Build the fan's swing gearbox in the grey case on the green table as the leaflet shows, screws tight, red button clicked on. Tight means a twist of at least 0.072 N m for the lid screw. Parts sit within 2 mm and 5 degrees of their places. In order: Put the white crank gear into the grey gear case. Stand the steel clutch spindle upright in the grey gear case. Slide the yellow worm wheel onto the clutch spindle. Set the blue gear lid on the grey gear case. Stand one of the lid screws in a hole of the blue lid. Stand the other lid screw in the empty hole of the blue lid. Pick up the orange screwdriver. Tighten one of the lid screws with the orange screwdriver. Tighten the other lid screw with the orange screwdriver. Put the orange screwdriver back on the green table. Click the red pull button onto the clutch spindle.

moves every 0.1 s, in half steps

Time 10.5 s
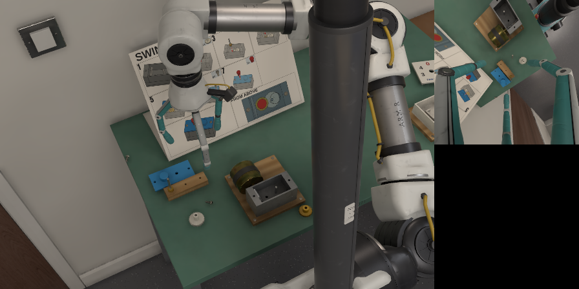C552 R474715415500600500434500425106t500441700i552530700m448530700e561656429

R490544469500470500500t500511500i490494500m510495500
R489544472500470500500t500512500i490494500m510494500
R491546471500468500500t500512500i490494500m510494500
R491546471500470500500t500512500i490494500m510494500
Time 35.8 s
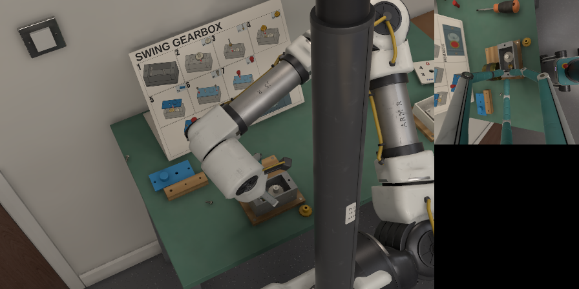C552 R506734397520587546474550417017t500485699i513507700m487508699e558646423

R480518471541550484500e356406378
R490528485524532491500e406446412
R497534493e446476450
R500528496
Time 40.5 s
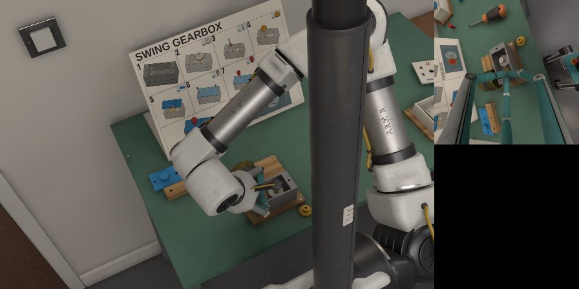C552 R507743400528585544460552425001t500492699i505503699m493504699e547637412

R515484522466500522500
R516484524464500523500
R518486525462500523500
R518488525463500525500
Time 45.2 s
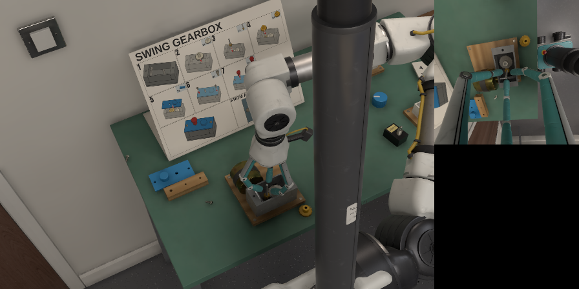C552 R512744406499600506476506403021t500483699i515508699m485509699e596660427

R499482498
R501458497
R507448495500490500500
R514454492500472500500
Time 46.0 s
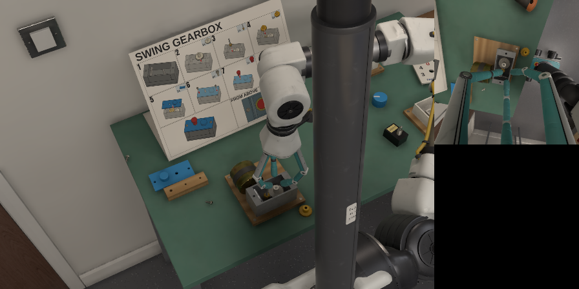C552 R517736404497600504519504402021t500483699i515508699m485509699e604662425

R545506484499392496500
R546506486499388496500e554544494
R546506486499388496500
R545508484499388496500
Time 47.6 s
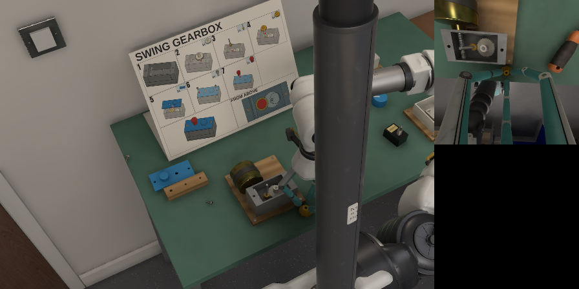C552 R534754400500600500600500498021t500483699i515508699m485509699e619682425

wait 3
R499498496
hold
hold
R499508496502500499500t500497500i503502500m497502500
R498518494
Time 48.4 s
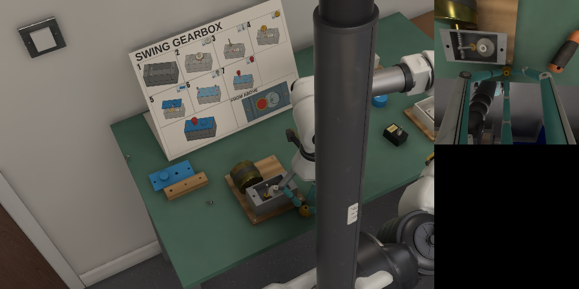C552 R534755400500600500600500498025t500481699i516509699m483509699e619682425

R498528494
R499530496
R499522496
Re511504496
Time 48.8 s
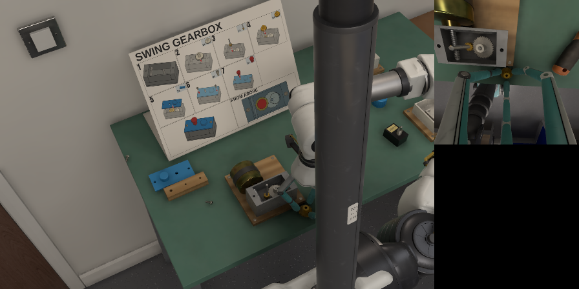C552 R534759399500600500600500498028t500480699i518510699m482510699e618684426

hold
hold
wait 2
Rt500504500i496498500m504498500
Ri492495500m508495500
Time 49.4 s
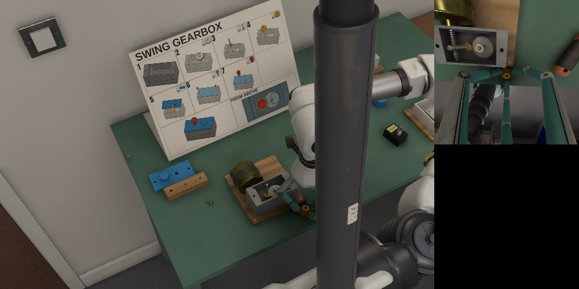C552 R534760399500600500600500498026t500481699i517510699m483510699e618684426

Rt500504500i497498500m504498500
Rt500504500i497498500m504498500
Rt500504500i498499500m502499500
Rt500501500i498499500
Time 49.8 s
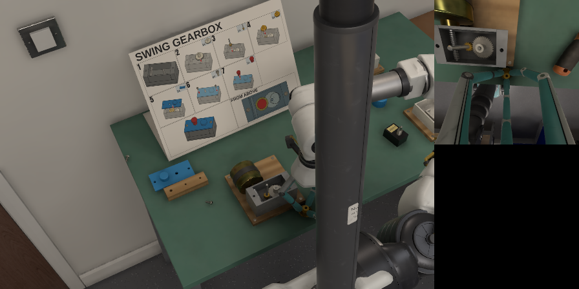C552 R534760399500600500600500498014t500487699i512507699m489507699e618684426

Rt500504499i493496498m507496498
Rt500508497i488493495m512493495
Rt500510496i487492494m513492494
Ri488493495
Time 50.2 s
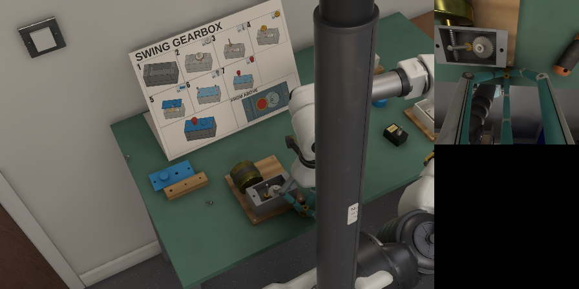C552 R534760399500600500600500498009t500488698i510505699m491505699e618684426

Rm512493495
hold
hold
hold
R499484498
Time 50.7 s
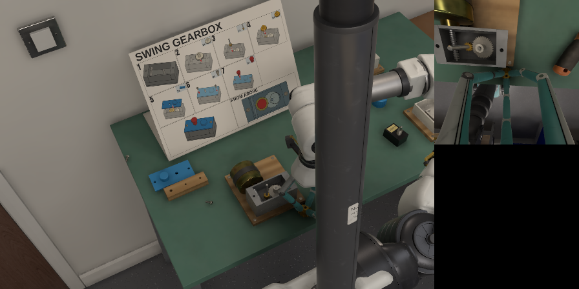C552 R534760399500600500600500498009t500488698i509506698m491505699e618684426

R499456498
R497426499
R497402497
R490394497500498500500e504458488
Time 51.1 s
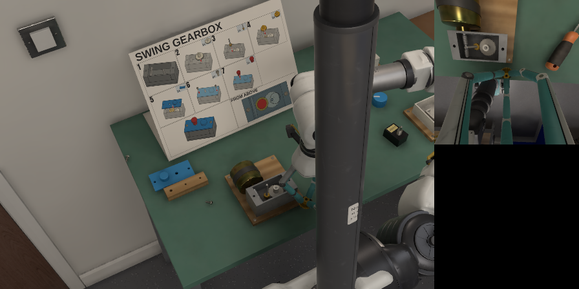C552 R534748400500600500600500498009t500488698i509506698m491505699e619680425

R479392502500496500500
R458406508500484500500
R431426516500462500500
R407450521499442498500
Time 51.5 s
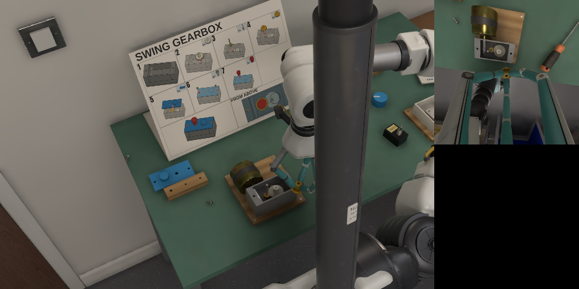C552 R527734402499600500599501510009t500488698i509506698m491505699e613673425

R391470528500430500500
R400492524500438500500e408494534
R429514517500458500500e442502523
R462526506501478502500
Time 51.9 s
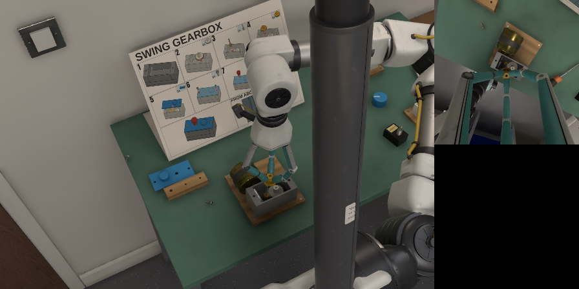C552 R513734405500600500592500540009t500488698i509506698m491505699e597670431

R484524502
R493514498
hold
hold
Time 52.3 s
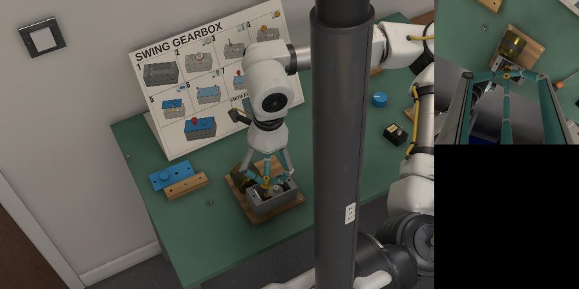C552 R511736406499600500591501542009t500488698i509506698m491505699e596671432

hold
Ri489492495
hold
hold
hold
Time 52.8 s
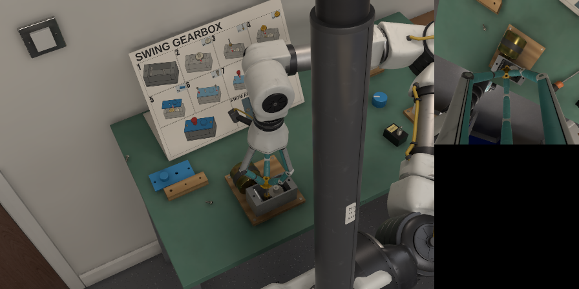C552 R511736406499600500591501542009t500488698i510505698m491505698e596671432

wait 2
R499502498501500497500
R502506499503500497500
R502510499
R501512497
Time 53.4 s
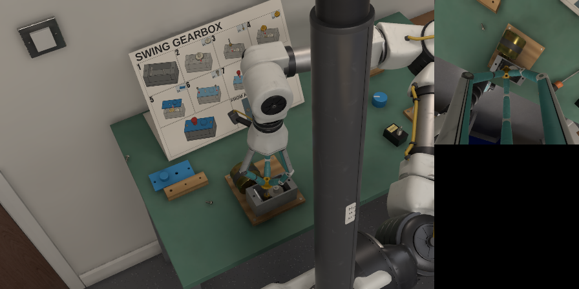C552 R512738406500600501591499542009t500488698i510505698m491505698e595671432

R501516497
R499522498
R499526498
R499530496
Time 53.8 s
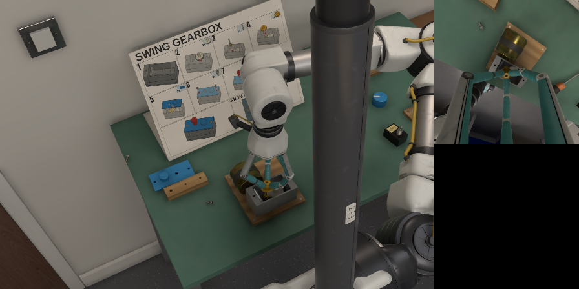C552 R512741406501600501591499542009t500488698i510505698m491505698e595673433

R499532496
R499534496
R499530496
R499522496
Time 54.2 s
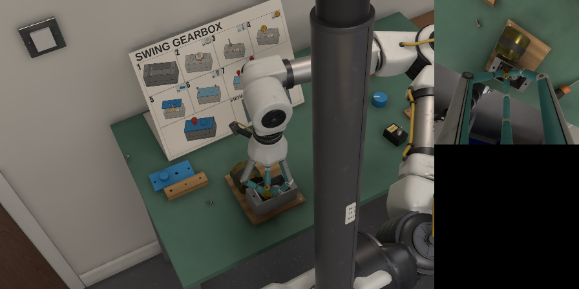C552 R512747406501600501591499542009t500488698i510505698m491505698e595675434

R499514496
hold
hold
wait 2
Rt500504499i494496498m506497498
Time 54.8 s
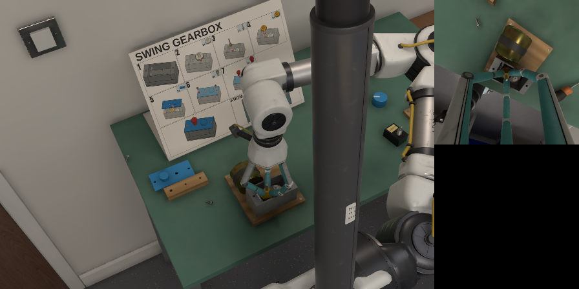C552 R512748406501600501591499542009t500488698i510505698m491505699e595676434

Rt500501500i500500501m500500501
Rt500499500i501500500m499500500
Rt500498500i501501500m499501500
Rt500498500i501501499m499501499
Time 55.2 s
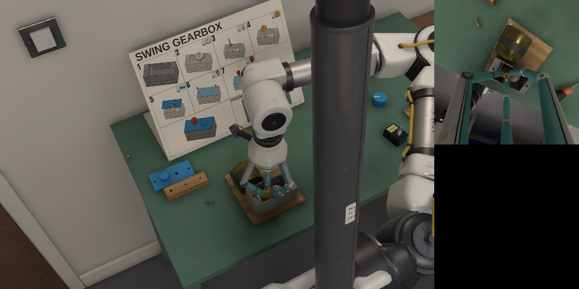C552 R512748406501600501591499542013t500486699i512506699m489506699e595676434

hold
Ri502501500m498501500
Rt500499500m497501500
R499496498t500498501i502501501m497502501
hold
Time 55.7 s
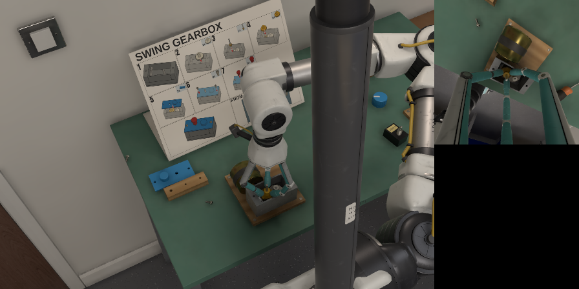C552 R512748406501600501591499542018t500484699i513507699m488508699e595676434

R499480496m497502501
R499456496i502501500m497501501
R495428498m496501501
R489408500m499500500e496456484
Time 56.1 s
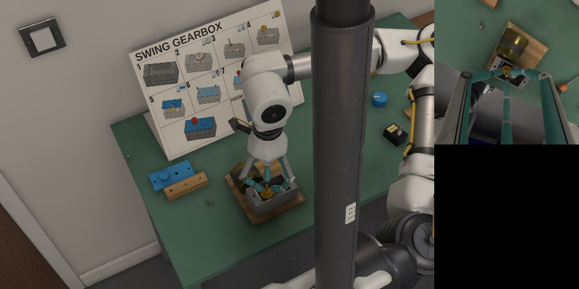C552 R512741406501600501591499542022t500483700i515508699m484509700e595674433

R470404505499496498500
R440414517499488498500
R406436528500480500500
R375462538500476500500
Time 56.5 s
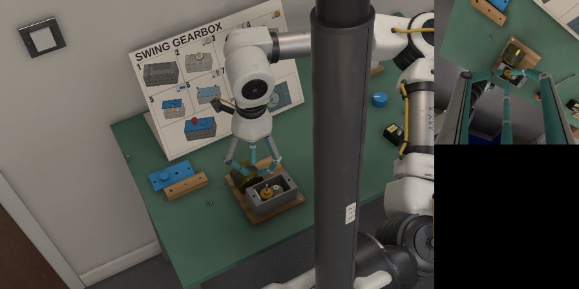C552 R502728409501600501588499548022t500483700i515508699m485509700e587667433

R358482543500472500500
R348492546500472500500e370498508
R347496547501470502500e370502502
R345498548501470502500e366506492
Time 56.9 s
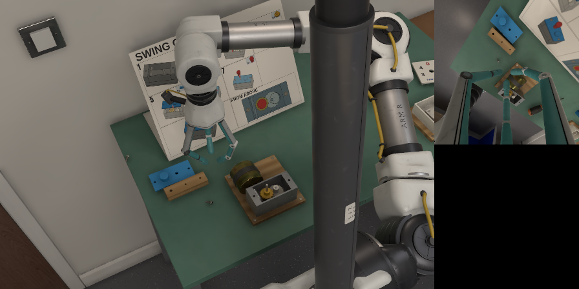C552 R478727417501600500579499561022t500483700i515508699m485509700e566666434

R348504546501470502500e368508485
R351510548501470502500e370516480
R370522540501474504500
R398538531503480503500
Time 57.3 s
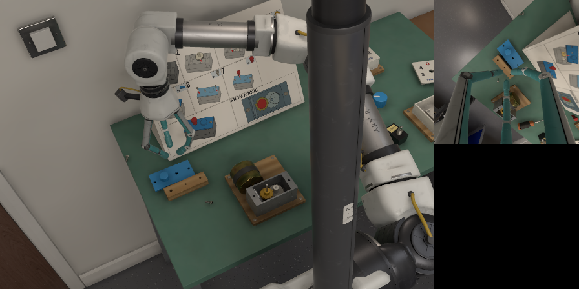C552 R455729424501600499568500573022t500483700i515508699m485509700e544668431

R431558523
R460572513503494501500
R479580506
R490584502501498502500
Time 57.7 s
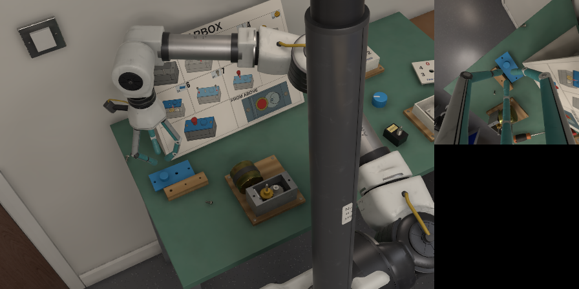C552 R448741427501600500566499575022t500483700i515508699m485509700e536673430

R496580500
R499570498
R499552498
R499534496
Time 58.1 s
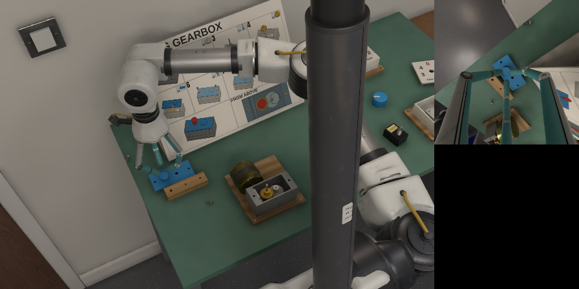C552 R448752427500600500565500576022t500483700i515508699m485509700e536680432

R499518496
hold
hold
hold
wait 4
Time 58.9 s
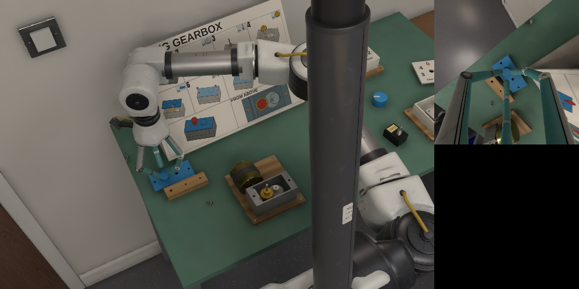C552 R448753427500600500565500576022t500483700i515508699m485509700e536681432

R501508497t500494500i505503500m496503500
R501520497t500491500i507504500m493504500
R502532499500502500500t500493500
R499534498
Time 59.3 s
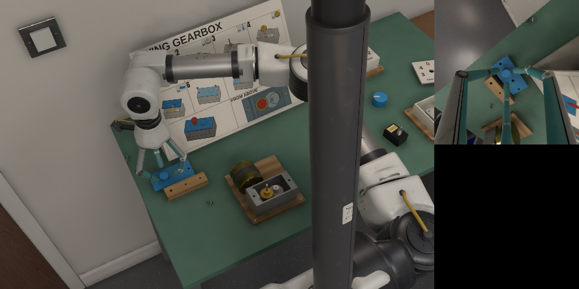C552 R448757427500600500566500575037t500475700i522512699m478513700e537682433

R499526498
hold
hold
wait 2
Rt500505500i496498500m504497500
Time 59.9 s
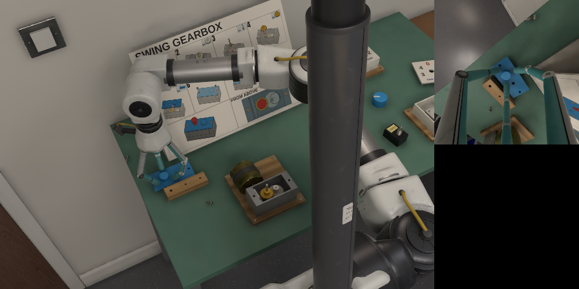C552 R448759427500600500566500575038t500475700i522512699m478513700e537684433

hold
Rt500505500i496498500m504498500
Rt500505500i496498500m505498500
Ri496498500m505498500
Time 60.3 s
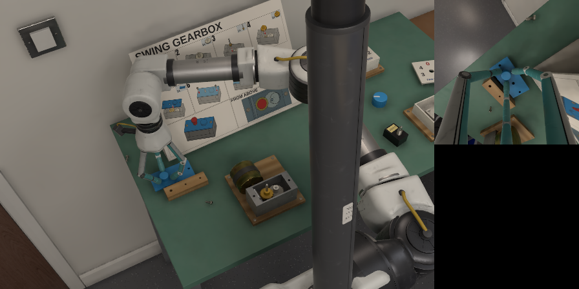C552 R448759427500600500566500575026t500481700i517510699m483510700e537684433

Rt500502500i499499500m502499500
Rt500507497i492495497m508495497
Rt500513495i485491494m515491494
Rt500514495i482490493m518490493
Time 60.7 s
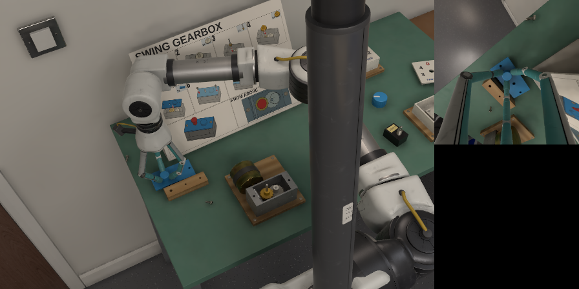C552 R448759427500600500566500575019t500485698i515509699m486508699e537684433

Rt500514495i481489492m519489492
Rt500515495i480488492m520488492
hold
Ri479488492
hold
R499484496
R499456496t500514495i480488492m519489492
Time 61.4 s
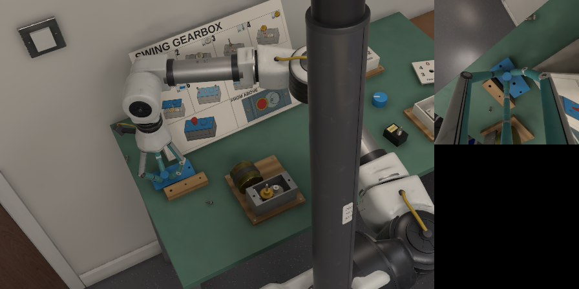C552 R448759427500600500566500575018t500486698i514508699m486508699e537684433

R500426496
R502404495
R507392495
R513386495e512442487
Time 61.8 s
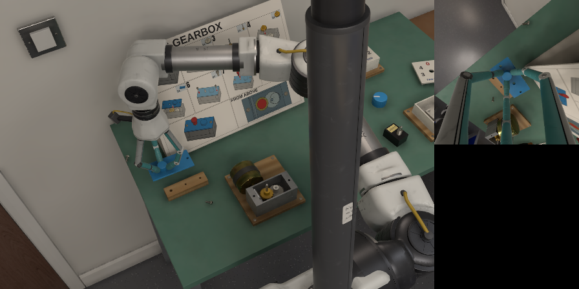C552 R448746427500600500566500575018t500486698i514508699m486508699e537678432

R524386491
R535388486m520489492
R543402483500506500500
R546420486500516500500
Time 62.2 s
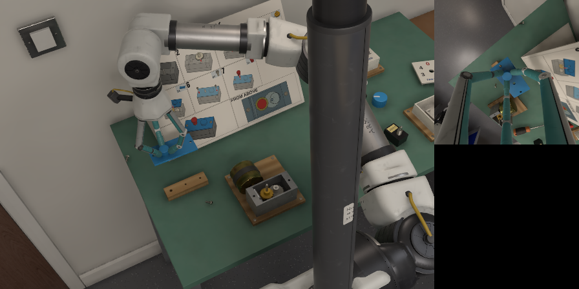C552 R453729426500600500566500575018t500486698i514508699m487508699e541668430

R544438487500536500500
R544452485500560500500
R545460484500582500500
R549466483499594498500
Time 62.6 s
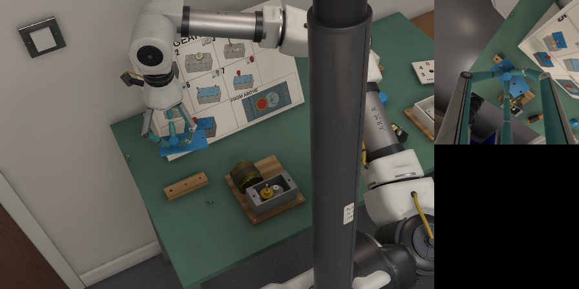C552 R460720424499600500584501554018t500486698i514508699m487508699e548663430

R554470483499600498500e552466495
R555474483499602498500e556468495
R559476481500604500500
R564480482500604500500
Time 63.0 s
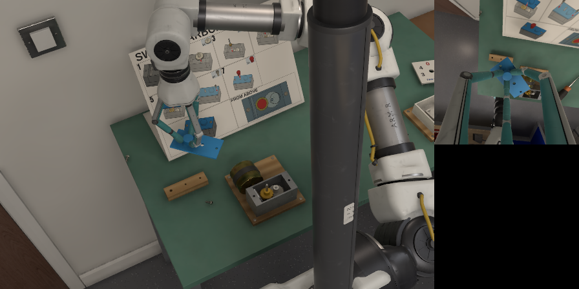C552 R469716422500600500600500501018t500486698i514508699m487508699e557658429

R567484480499604498500
R572490480499604498500
R575492477499604498500e577474487
R577494476500604500500e582476485
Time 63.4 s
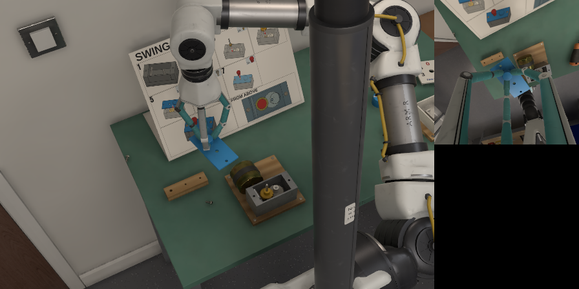C552 R481714419500600500584500446018t500486698i514508699m487508699e568654428

R579496476500604500500
R581498477499604498500
R580498475499604498500
R581498477499604498500
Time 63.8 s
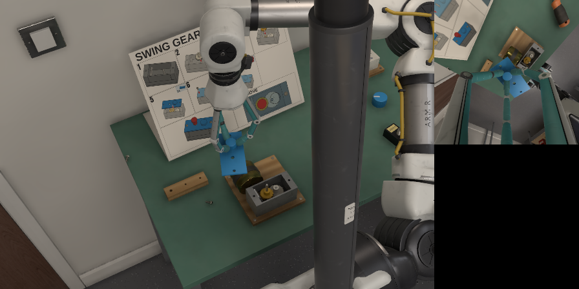C552 R494714416500600500542500409018t500486698i514508699m487508699e582650425

R580498475500602500500t500513496i479489491m520490491e586486473
R580498475498602501500e587490470
R577500476498602501500e586492468
R571506479497604499500e578496469
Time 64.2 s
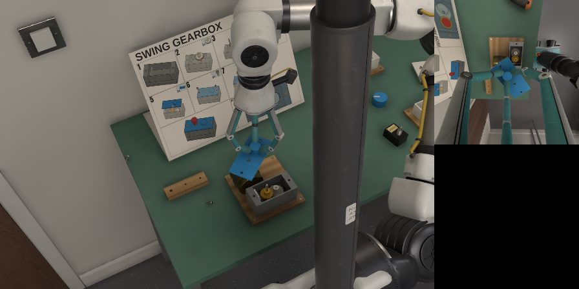C552 R507714412499600500486500401018t500486698i514508699m487508699e595648420

R562512482499596498500
R549520483499580498500t500514496i478489491m521489492
R539532485500558500500
R532552488
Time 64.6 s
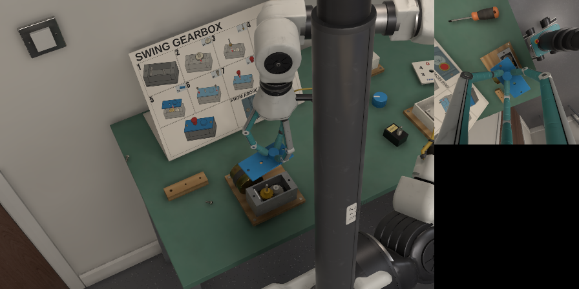C552 R516717410500600500443500418018t500486698i514509699m487508699e604648417

R522568491t500513496i480489492m520490492
R513580495t500511496i481490492m518490492
R505578496t500510497i482490493m517491493
R501572497i483491493e501524514
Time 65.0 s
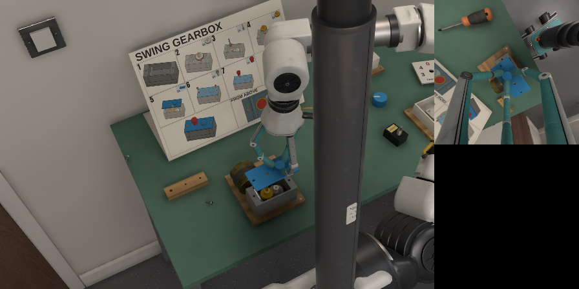C552 R519729409500600500437500422018t500486698i514509699m487508699e607653419

R499554498
R499536496500500500500
R499518496t500510497m516492494
Ri483491494
